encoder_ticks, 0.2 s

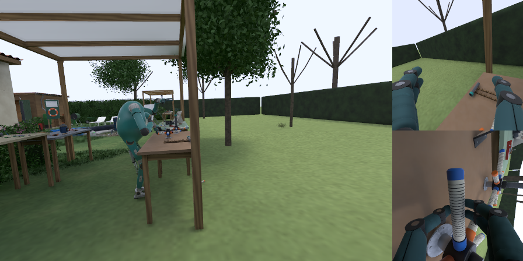R joints 22 34 -55 135 10 -64 26, 312 23 839, 50 60 -63, 40 48 78, 20, tips 0 -19 144, 12 18 146, -12 18 146. L joints 60 54 -19 131 -118 46 -76, 448 20 1263, 54 -84 -7, -82 -51 -25, 126, tips 0 75 145, 12 -74 147, -12 -74 147. Torso joints 481. Base. Camera 112 -2589 1172, 26 96 -13, 96 -27 -4
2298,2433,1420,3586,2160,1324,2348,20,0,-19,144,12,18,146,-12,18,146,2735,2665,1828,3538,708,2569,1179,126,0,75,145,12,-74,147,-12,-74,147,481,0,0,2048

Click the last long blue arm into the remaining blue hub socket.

2303,2446,1434,3579,2169,1330,2347,5,0,14,125,12,-11,132,-12,-10,132,2739,2662,1823,3534,706,2570,1178,126,0,75,145,12,-74,147,-12,-74,147,481,0,0,2048
